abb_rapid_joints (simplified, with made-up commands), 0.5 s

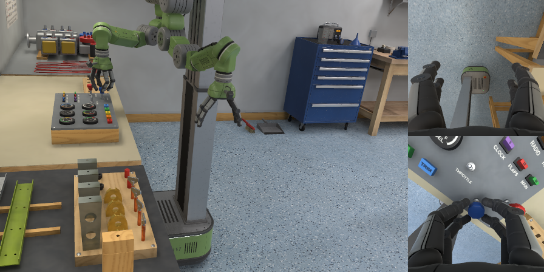R joints -39 -35 90 47 134 128 -140, 367 36 118, 0 0 -100, 69 -72 0, 20, tips 18 -18 146, 18 18 146, -18 18 147, -18 -18 147. L joints 100 -8 73 47 59 -146 137, 4 633 168, 0 0 -100, 100 -3 0, 126, tips 18 74 147, 18 -74 147, -18 -74 147, -18 74 147. Torso joints 819. Base. Camera 486 1888 647, -30 -88 -37, -95 29 9
T_ROB_R: MoveAbsJ [-39.2,-34.8,90.2,46.8,134.2,127.9,-140.3], v10, fine, tool0;
T_ROB_R: g_MoveTo 20.4;
T_ROB_R: Set_thumb [18.5,-18.1,146.5];
T_ROB_R: Set_index [18.4,18.4,146.3];
T_ROB_R: Set_middle [-18.4,18.2,146.7];
T_ROB_R: Set_ring [-18.4,-18.0,146.5];
T_ROB_L: MoveAbsJ [100.1,-8.0,72.7,47.4,59.1,-146.4,137.4], v10, fine, tool0;
T_ROB_L: g_MoveTo 126.1;
T_ROB_L: Set_thumb [18.4,74.0,146.6];
T_ROB_L: Set_index [18.4,-74.1,146.5];
T_ROB_L: Set_middle [-18.4,-74.1,146.5];
T_ROB_L: Set_ring [-18.4,74.1,146.5];
Set_torso [818.9];
Set_base [0.0,0.0,0.0];

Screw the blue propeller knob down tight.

T_ROB_R: MoveAbsJ [-39.1,-34.9,90.1,47.0,134.3,127.8,-139.9], v10, fine, tool0;
T_ROB_R: g_MoveTo 6.9;
T_ROB_R: Set_thumb [18.5,-14.3,146.7];
T_ROB_R: Set_index [18.4,9.7,146.4];
T_ROB_R: Set_middle [-18.4,12.4,146.9];
T_ROB_R: Set_ring [-18.4,-8.0,146.7];
Set_base [-0.1,-0.1,0.0];
